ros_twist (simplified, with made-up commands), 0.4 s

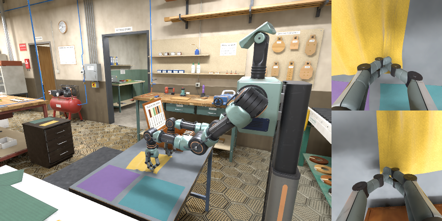R 576 -111 826, 2 9 -100, 100 0 2, 0, tips 0 -3 144, 12 0 146, -12 2 145. L 598 101 822, 2 -7 -100, -100 0 -2, 0, tips 0 5 143, 12 2 145, -12 -3 145. Base. Camera 70 1010 1458, 42 -88 -24, -90 -43 0

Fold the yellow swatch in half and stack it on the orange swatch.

right_twist: {linear: {x: 0.031, y: 0.015, z: 0.043}, angular: {x: 0.00, y: 0.00, z: 0.00}}
right_gripper: {position: 0.041}
right_thumb: {thumb_x: 0.000, thumb_y: -0.079, thumb_z: 0.013}
right_index: {index_x: 0.000, index_y: 0.081, index_z: 0.009}
right_middle: {middle_x: 0.000, middle_y: 0.075, middle_z: 0.009}
left_twist: {linear: {x: -0.013, y: 0.000, z: 0.007}, angular: {x: -0.02, y: 0.03, z: 0.00}}
left_gripper: {position: 0.028}
left_thumb: {thumb_x: 0.000, thumb_y: 0.057, thumb_z: 0.012}
left_index: {index_x: 0.000, index_y: -0.065, index_z: 0.010}
left_middle: {middle_x: 0.000, middle_y: -0.053, middle_z: 0.008}
cmd_vel: {linear: {x: 0.000, y: 0.000}, angular: {z: 0.000}}
